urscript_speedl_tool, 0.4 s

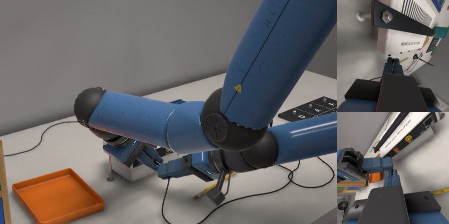R 7 550 959, -82 45 36, 57 64 51, 3. L -18 540 984, 50 74 44, 56 -67 49, 8. Camera 611, 1 39 92, 100 -3 0

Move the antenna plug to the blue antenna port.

speedl(in_tool([-0.010, -0.028, 0.025, 0.00, 0.00, 0.00]), a=5) # right
rq_move(255) # right
speedl(in_tool([0.013, -0.025, -0.024, 0.00, 0.00, 0.00]), a=5) # left
rq_move(254) # left
